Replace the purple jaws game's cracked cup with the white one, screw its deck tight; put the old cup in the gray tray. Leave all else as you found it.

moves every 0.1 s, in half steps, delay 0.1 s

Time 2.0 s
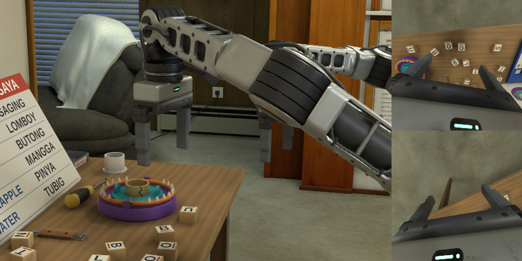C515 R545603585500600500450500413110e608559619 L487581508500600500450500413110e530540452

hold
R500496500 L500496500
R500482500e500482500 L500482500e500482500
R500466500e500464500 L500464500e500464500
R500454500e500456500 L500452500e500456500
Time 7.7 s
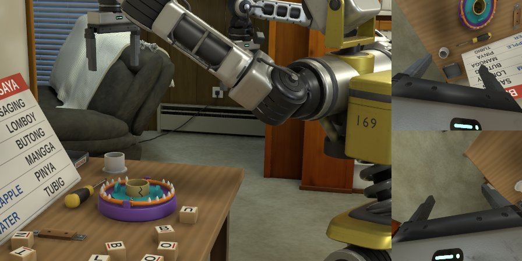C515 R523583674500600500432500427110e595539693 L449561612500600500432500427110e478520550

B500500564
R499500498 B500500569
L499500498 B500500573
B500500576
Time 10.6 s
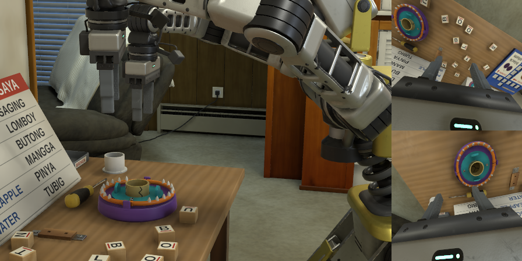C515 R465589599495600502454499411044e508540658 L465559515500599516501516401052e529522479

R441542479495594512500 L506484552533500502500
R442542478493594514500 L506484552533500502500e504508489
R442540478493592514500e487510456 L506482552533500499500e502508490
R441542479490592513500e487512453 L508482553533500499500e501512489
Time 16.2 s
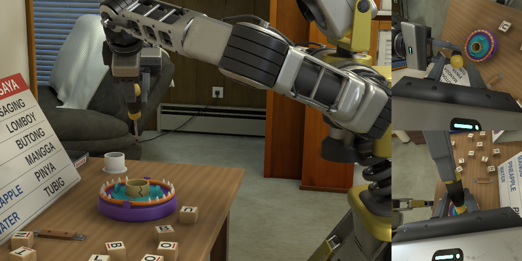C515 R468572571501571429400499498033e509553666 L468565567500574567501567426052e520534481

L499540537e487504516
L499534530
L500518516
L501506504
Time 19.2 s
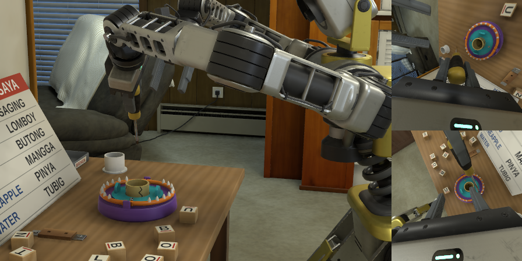C515 R487571588469582452417501556058e524538682 L468571572500580560460555427032e515536486

R525568490507564499500 L498500494481578555500
R506578485505566503500 L496500495481582552500
R493584479504566507500e450474411 L498502494481584549500e488498523
R489586478500564510500e443488394 L499502496481586547500
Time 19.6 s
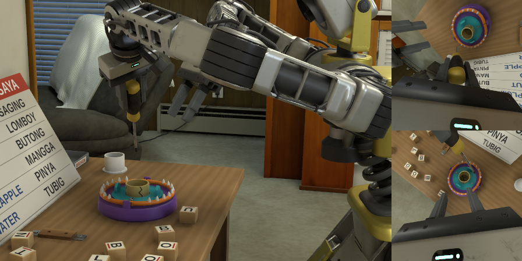C515 R490587584448582477453496588045e517532669 L467572571500588548409520464032e513536491

R488584479497564515500e441508385 L499502496480586542500
R488582479494562518500e446526376 L499504498481588539500
R489582478492560522500e454542372 L497504500481590537500
R493570482492552522500 L497504497483590532500
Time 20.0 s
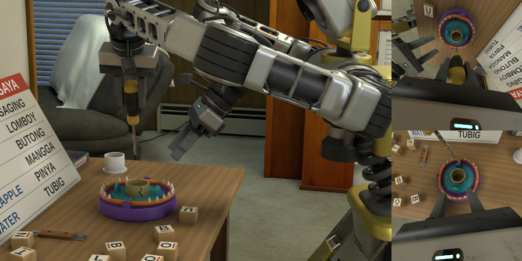C515 R487606580433574502499496600045e505537642 L467572571500594534405489529032e511535497

R496552485493540516500 L499506498482592528500
R498532491496524511500 L499508498480594527500e492500528
R500514497498510504500 L499508498481594524500e495498525
R500502500498502501500 L499506498483594520500e493500526
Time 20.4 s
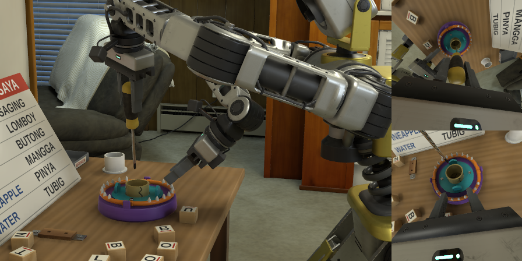C515 R487614577428568514519500598045e502544630 L466574570500598518459483590032e508536503

L498508501483596517500
L497510500482596512500
L499512498482594510500e492504528
L500510500484582506500e496498524
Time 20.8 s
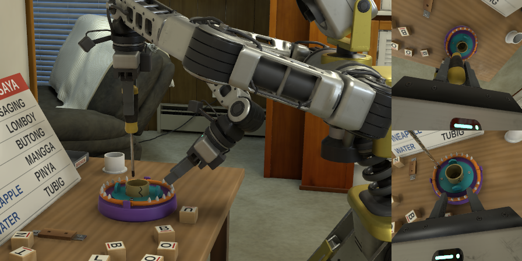C515 R486614578428568514519500598045e502544630 L466577570499600505529496596032e507537509

L500506500488562502500e497498521
L498504501493540501500
hold
L500500500500504500500
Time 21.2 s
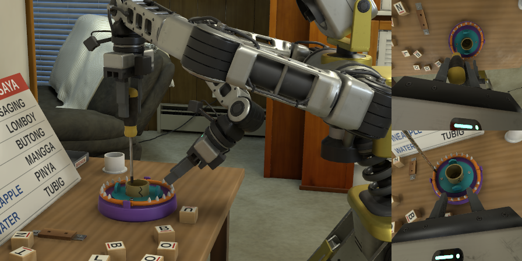C515 R486614578428568514519500598045e502544630 L466577570499600500552500586032e506537512

hold
hold
R487514503 L498514501
R475526505 L497528503
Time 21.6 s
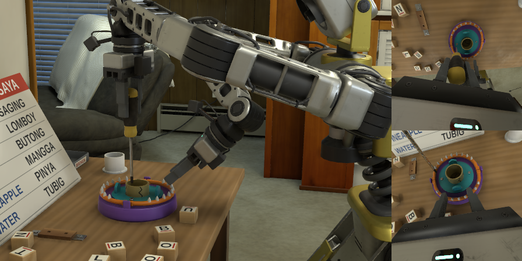C515 R485616578428568514519500598045e502545630 L466580570500600500552500585032e506538512

R473528505 L498532501
R475524505 L500526500
R478522505 L500514500
R480518504
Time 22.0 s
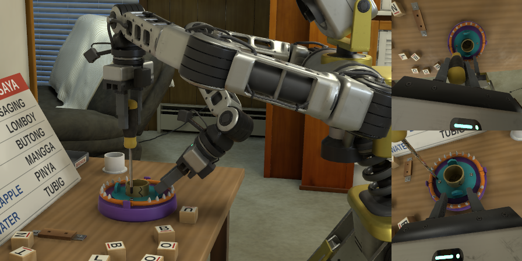C515 R480620579428568514519500598045e501548632 L466584570499600500552500585032e505541511

R488510502
hold
hold
R501500502500500500460
R500500500500500500460 L500500500
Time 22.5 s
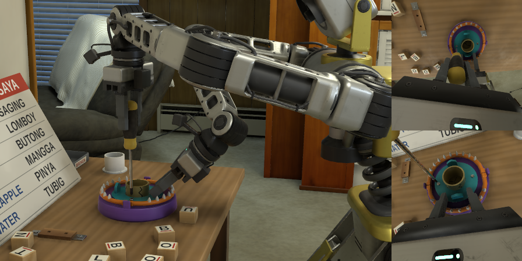C515 R478622579428568514519500598044e501549632 L466584570500600500552500585032e505541511

R500500500500500500460
R500500500500500500490
R500500500500500500490
R500500500500500500490
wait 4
R500502500 L500506500
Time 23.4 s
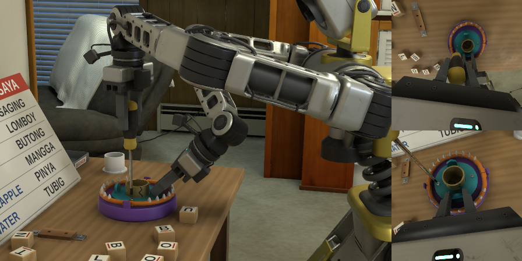C515 R478622579428568514519500598026e501549632 L466584570500600500552500585032e505541511

L498514501
R502504499 L497516500
L499512498499494498500
L499508498500454500500e502494499
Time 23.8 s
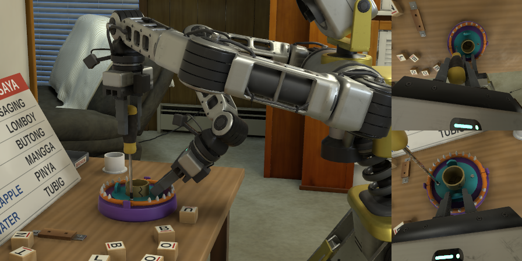C515 R478622579428568514519500598026e501549632 L465587570500600500550500586032e505542511

L500506497500410500500e503488497
L499506496500392500500
L500506497499390498500
L502506496499388498500e504490499
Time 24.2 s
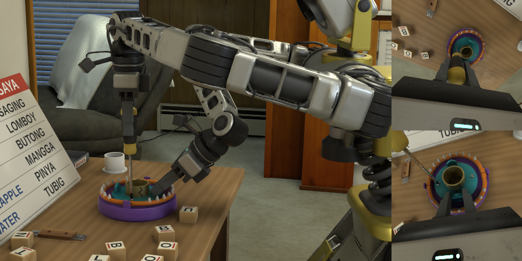C515 R478622579428567514519500598026e501549632 L465587570500600500479500598032e505540510

L502506496500388500500
L503506497500388500500e505486496
L503506497499388498500
L503506497499388498500
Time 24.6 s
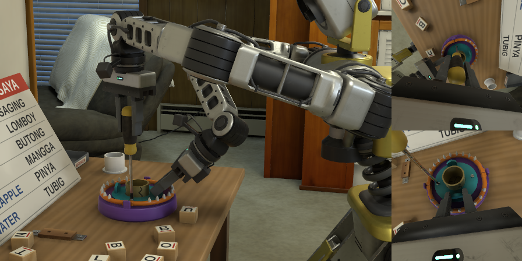C515 R478622579427567514519500598026e501549632 L466587569500600500408499539032e506537509

L504506499499388498500e506486501
L504506499499388498500
L504506502499388498500e507482505
L504506502499388498500
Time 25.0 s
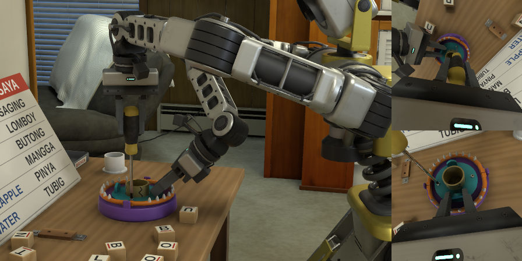C515 R478622579428567514519500598026e501549632 L467587569499600501406500467032e508534510

L504506502499388498500
L503506503499388498500e506486508
L503506503500388497500e509480511
L501506502500388497500
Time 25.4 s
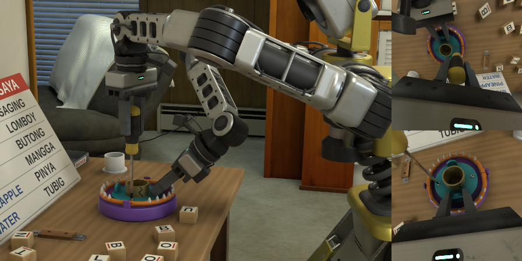C515 R478622579427567514519500598026e501549632 L467587570499600500462500407032e509530511

L501506504499390498500e507482512
L501506504499390498500
L500506503500388500500e509480514
L498506501502388499500
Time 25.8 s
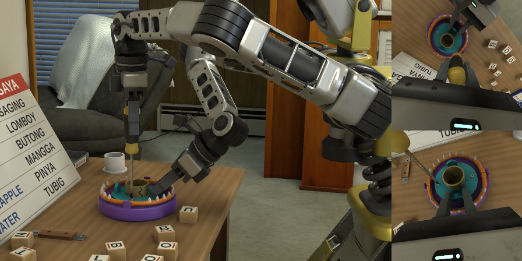C515 R478622579427567514519500598026e501549632 L467587571499600500553501415032e511526514

L497506503499388498500
L497506503499388498500e510482518
L498506501500388500500
L497506500500388500500e512480518
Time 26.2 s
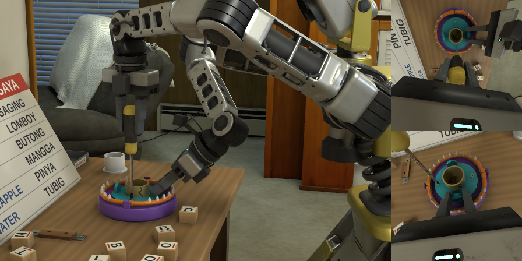C515 R478622579428567514519500598026e501549632 L466587571499600500599501484032e513522517

L497506500500396500500
L497506500500434500500
hold
hold
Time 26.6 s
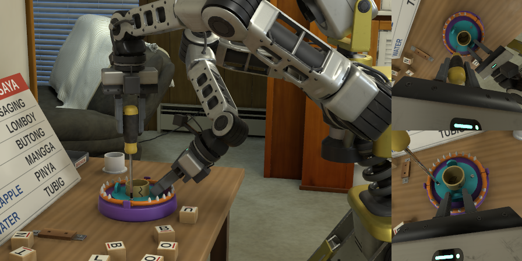C515 R478622579428567514519500598026e501549632 L466587571500600500597500523032e515519519

hold
L500502497501512502500
L503498495504532502500
L502496496503564500500e496506480
